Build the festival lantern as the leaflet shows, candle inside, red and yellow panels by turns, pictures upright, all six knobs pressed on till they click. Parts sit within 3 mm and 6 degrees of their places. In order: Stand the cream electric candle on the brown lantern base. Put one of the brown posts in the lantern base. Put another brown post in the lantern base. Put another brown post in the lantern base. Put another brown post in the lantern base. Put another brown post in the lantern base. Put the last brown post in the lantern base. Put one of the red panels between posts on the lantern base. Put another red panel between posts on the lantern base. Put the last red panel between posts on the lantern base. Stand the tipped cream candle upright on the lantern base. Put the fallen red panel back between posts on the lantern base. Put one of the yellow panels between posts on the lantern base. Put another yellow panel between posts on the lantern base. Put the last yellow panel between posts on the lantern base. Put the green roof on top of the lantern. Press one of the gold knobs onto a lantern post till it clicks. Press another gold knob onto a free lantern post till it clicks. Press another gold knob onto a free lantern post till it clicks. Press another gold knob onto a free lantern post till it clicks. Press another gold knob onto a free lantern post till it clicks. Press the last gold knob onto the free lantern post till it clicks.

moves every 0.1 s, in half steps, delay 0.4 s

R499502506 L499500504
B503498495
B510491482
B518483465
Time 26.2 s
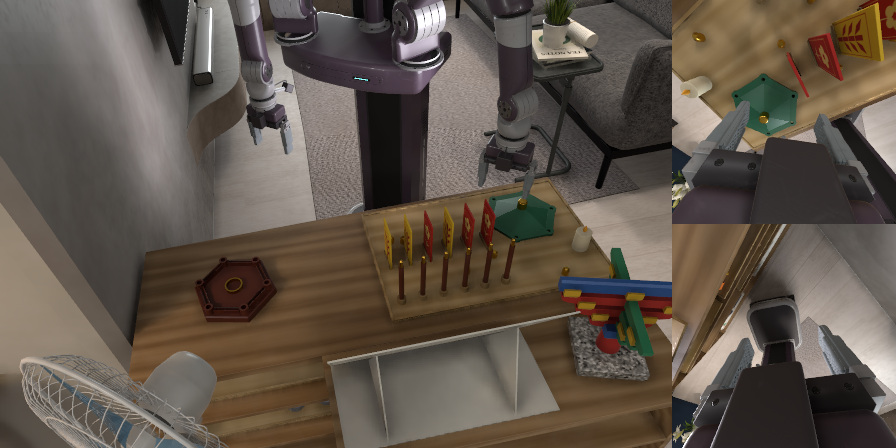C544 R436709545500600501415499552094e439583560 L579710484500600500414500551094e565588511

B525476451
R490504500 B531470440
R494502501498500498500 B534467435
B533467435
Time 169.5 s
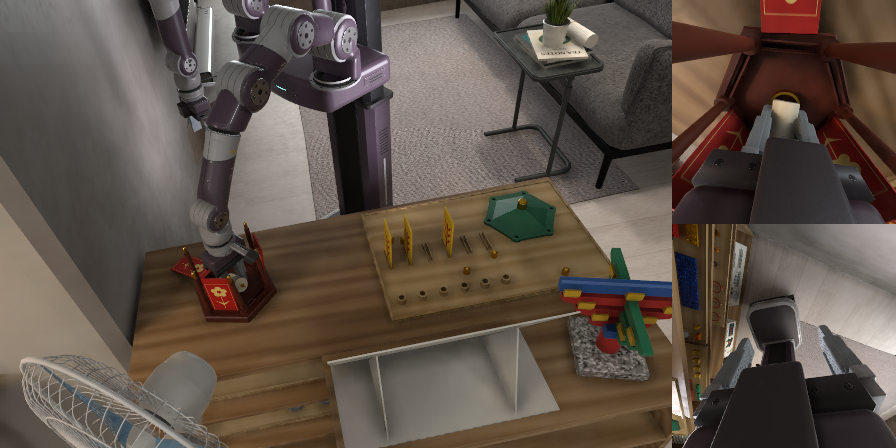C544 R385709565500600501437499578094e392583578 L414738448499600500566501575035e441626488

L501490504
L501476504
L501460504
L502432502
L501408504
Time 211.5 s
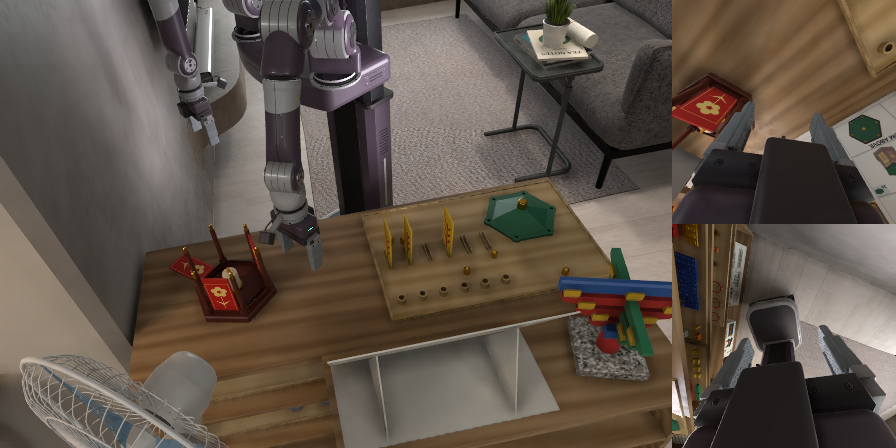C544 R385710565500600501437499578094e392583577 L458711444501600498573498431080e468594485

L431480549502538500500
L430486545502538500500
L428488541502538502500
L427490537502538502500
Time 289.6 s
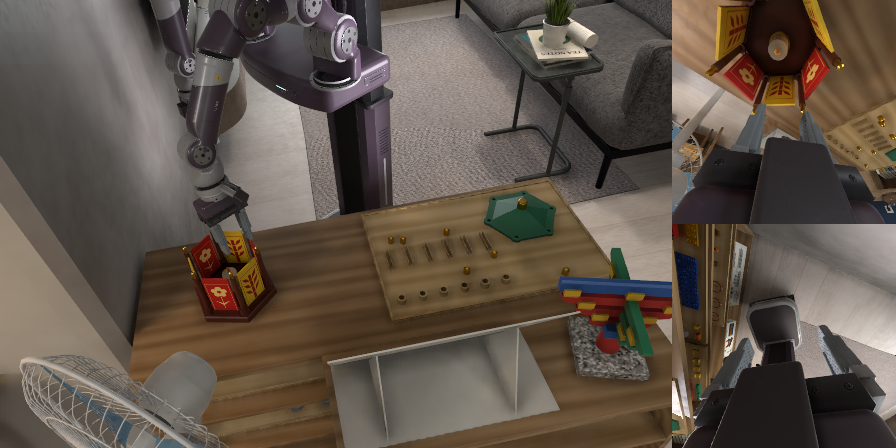C544 R385709565500600501437499578094e393583579 L432701446514598485572501570050e451589495

L605508525502462502500
L603508527500460502500
L599506528500460500500
L595506528502462500500
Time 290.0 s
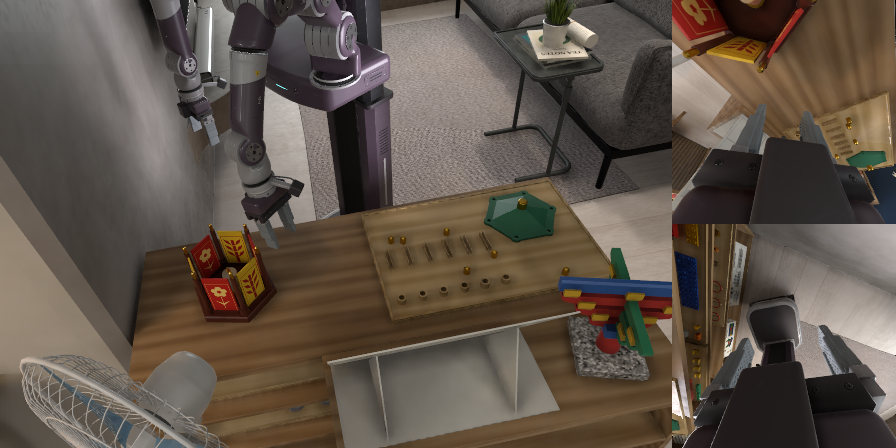C544 R385710565500600501437499578094e393583579 L455703450515598491550500586050e463586493

L593508525502462502500
L591508527500462502500
L589506527500462502500
L587506528500462502500
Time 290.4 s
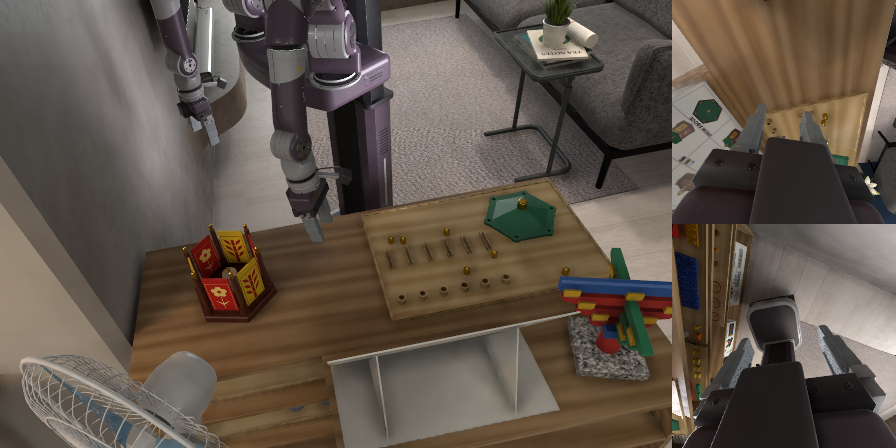C544 R385709565500600501437499578094e393583579 L474704454515599495527501596050e473585492

L587508528500460500500
L587508528500460500500
L585508528500462502500
L584508530500462502500
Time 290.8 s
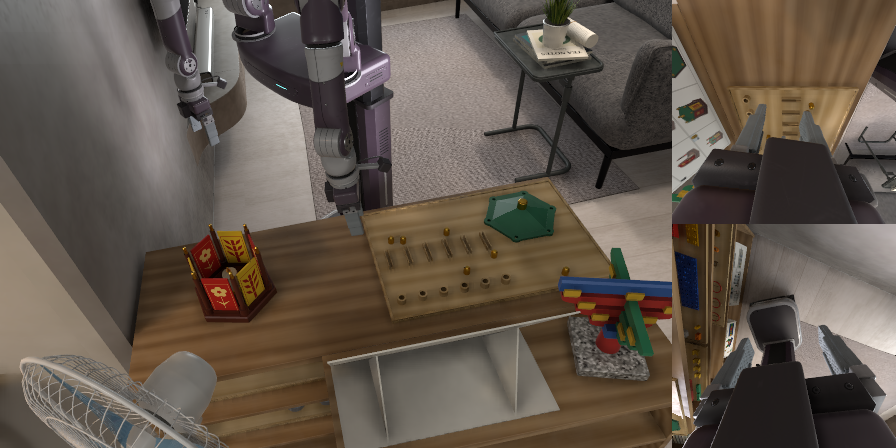C544 R385709565500600501437499578094e393583579 L496706460512599500496500600050e490584492

L584508530498462500500
L586508530498462500500
L588508531500462502500
L590510533498462502500
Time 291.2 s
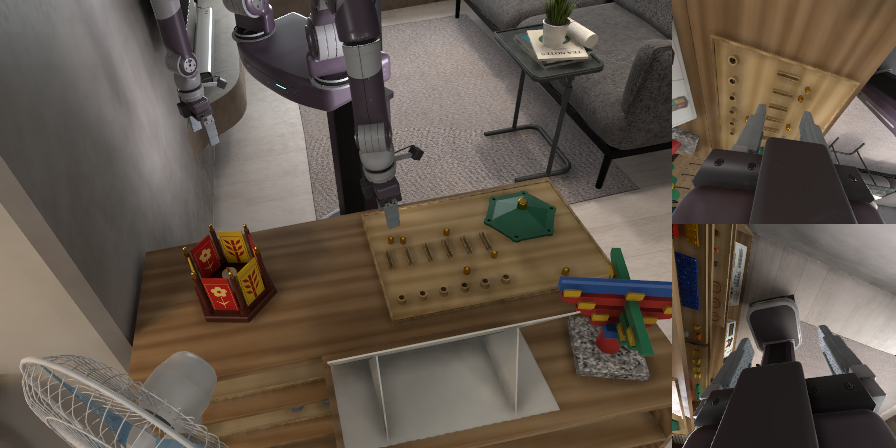C544 R385709565500600501437499578094e393583579 L514707465510599503467500594050e503586494

L590512535498462502500
L593512536498460500500
L595512538498462500500
L597514540498462502500
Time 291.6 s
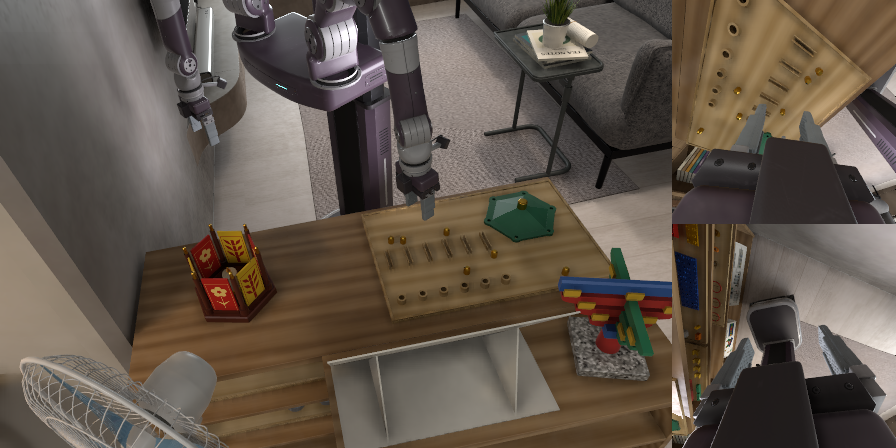C544 R385709565500600501437499578094e393583579 L531709470507600505445500583050e513587496

L601516541498462502500
L602518543498462500500
L602522545496464499500
L600524545496466499500
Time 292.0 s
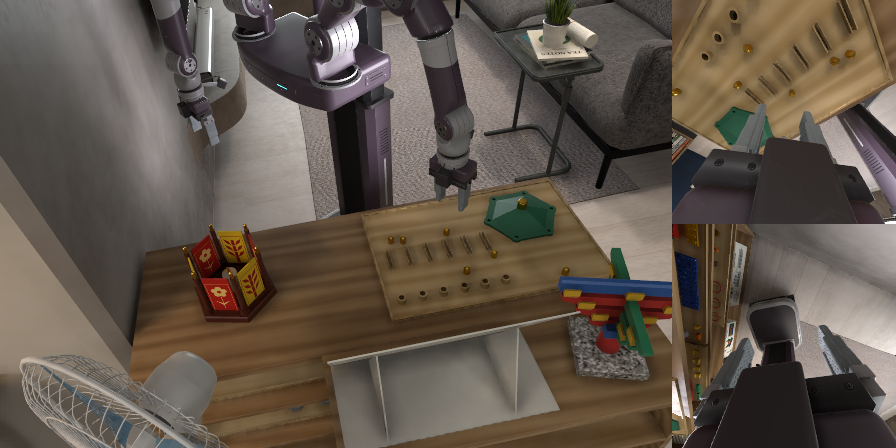C544 R385709565500600501437499578094e393583579 L551711477504600505423500564050e527591502

L600528547496466499500
L598534546496468499500
L583544540498474498500
L564548533498482498500
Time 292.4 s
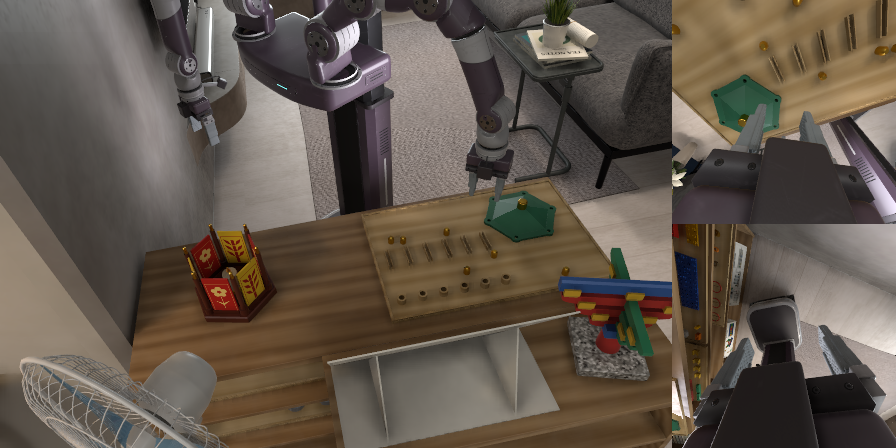C544 R385709565500600501437499578094e393583579 L572715486501600503409500541050e541599509

L537544520498488498500
L514534510
L503522505
L502514502
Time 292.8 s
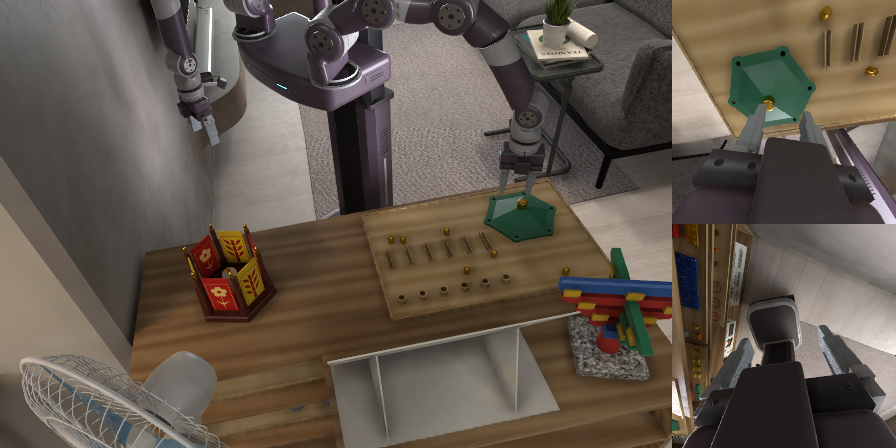C544 R385709565500600501437499578094e393583579 L592722494500600501402499519050e552611516

hold
hold
hold
hold
